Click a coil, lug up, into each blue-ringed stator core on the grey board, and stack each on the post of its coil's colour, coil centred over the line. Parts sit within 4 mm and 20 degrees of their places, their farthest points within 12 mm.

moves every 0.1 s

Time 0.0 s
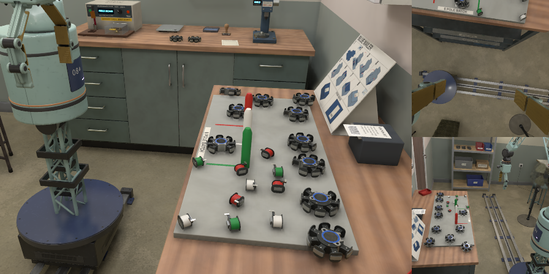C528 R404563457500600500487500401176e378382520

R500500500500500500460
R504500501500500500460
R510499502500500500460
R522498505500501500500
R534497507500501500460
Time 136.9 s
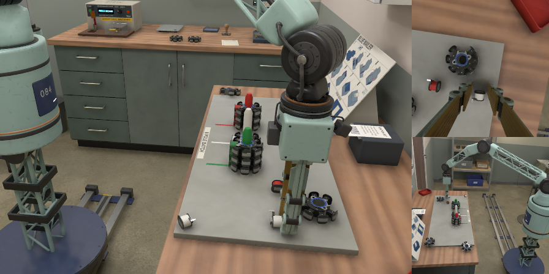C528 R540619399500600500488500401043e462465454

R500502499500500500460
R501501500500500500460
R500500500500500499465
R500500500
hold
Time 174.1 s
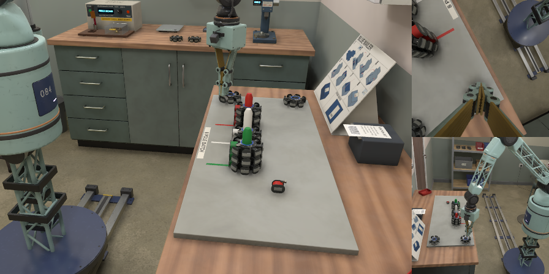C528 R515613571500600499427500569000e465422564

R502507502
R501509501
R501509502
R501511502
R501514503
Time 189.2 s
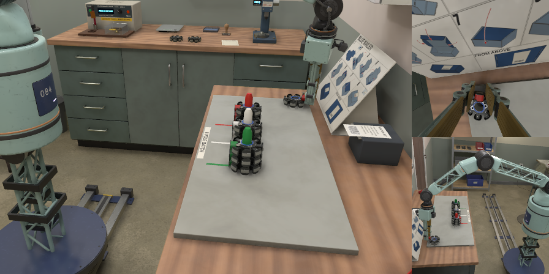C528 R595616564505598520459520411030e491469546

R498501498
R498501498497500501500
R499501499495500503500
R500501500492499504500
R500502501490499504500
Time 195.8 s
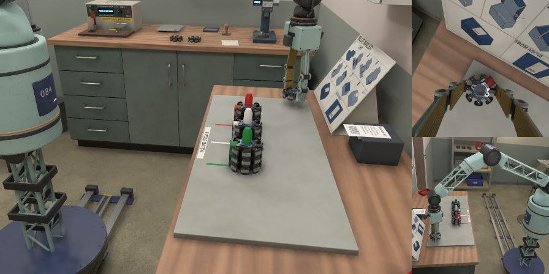C528 R579610567501600500520500402086e485453558

R477450477500537501500
R474456474500541502500
R473462474500543502500
R474474473500543502500
R474485473500543502500
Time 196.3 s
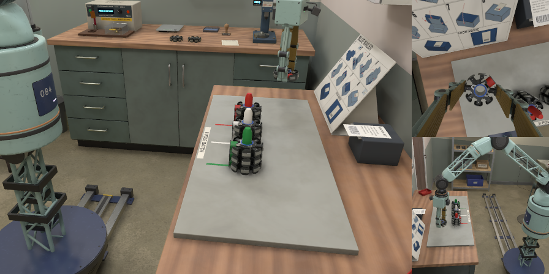C528 R566588554502600500448501414086e472430549

R473494473500544503500
R473497473500544502500
R473499473500544502500
R472499472500544501500
R471500472500545502500
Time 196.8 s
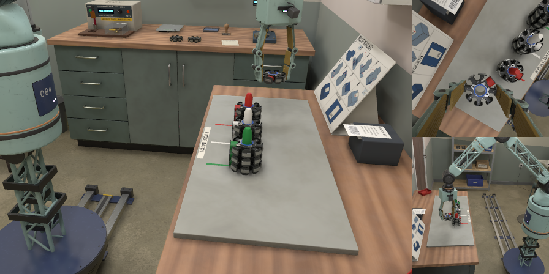C528 R551587539501600501402501480086e465420541

R472499472499545502500
R473499472499545502500
R472499472499545501500
R474500475500540501500
R478502479500535501500
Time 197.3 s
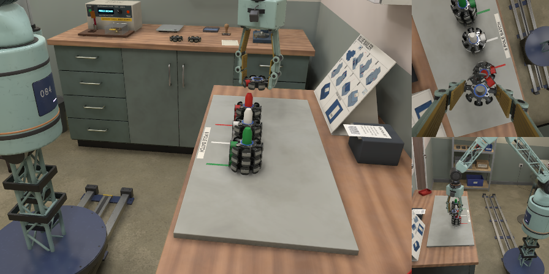C528 R536587525501600501419501559086e459413532

R485504484499526502500
R490504490499516502500
R495503495499508501500
hold
hold
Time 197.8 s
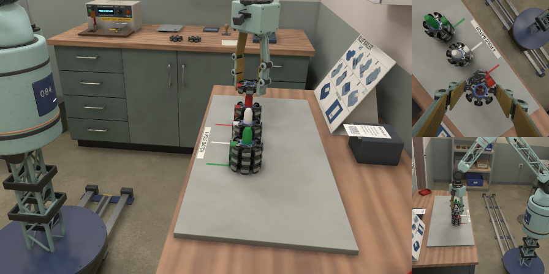C528 R531589520500600500439500579086e458412529

R500503500500500500500
R500508500500501500500
R500516500
R500520500
R500521500
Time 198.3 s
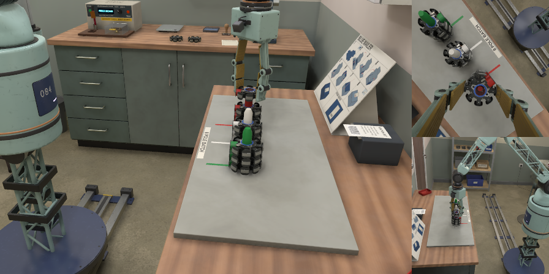C528 R531595520500600500440500580086e461416528

R500518501
R500512500
R499507500
hold
hold
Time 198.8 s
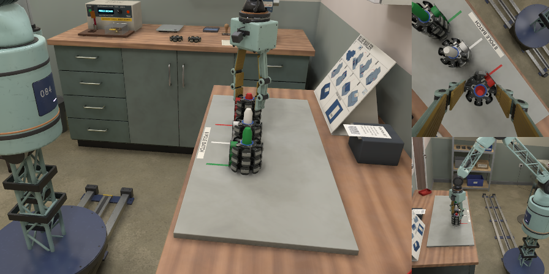C528 R531601520500600500440500580086e464420528

hold
R500501500500500500510
R500501500500500500509
hold
hold
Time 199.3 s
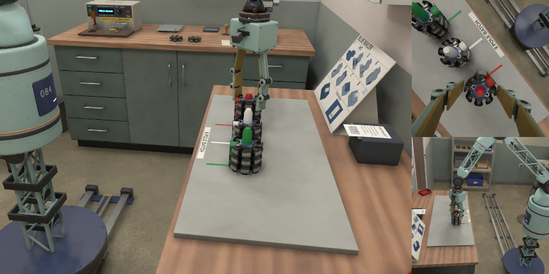C528 R531601520500600500440500580095e464420528

R500497500500500500504
R500491500
R498481501
R495470501
R488463502
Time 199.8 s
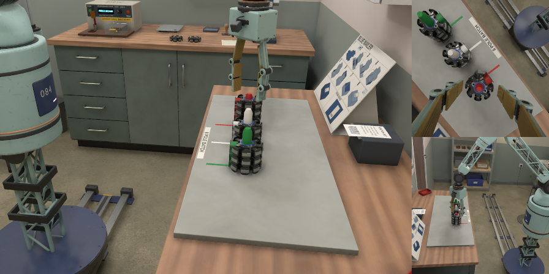C528 R530591520501600500440501580099e460414529

R480460502
R479466502
R483477502
R490489501
R496497501
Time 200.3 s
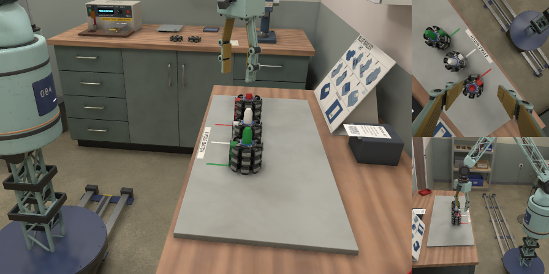C528 R522579521501600500440501580099e448401530

R499499500
hold
hold
hold
hold
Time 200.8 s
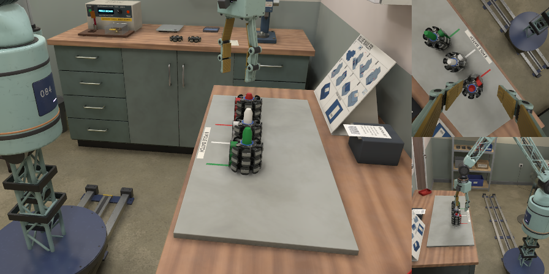C528 R521578521500600500440500580099e448402530

hold
hold
hold
hold
hold
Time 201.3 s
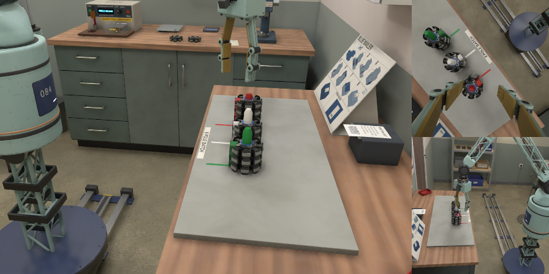C528 R522578521500600500440500580099e448402530

done
